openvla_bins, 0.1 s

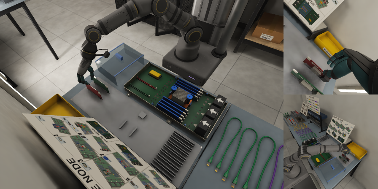R -253 -68 776, 5 58 81, -64 65 -42, 19, tips 13 23 105, 18 55 105, 3 55 105. Base. Camera 684, -5 -58 -81

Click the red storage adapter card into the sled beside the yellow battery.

128 128 128 128 128 128 59 128 128 128 128 128 128 128 128 128 128 128 128
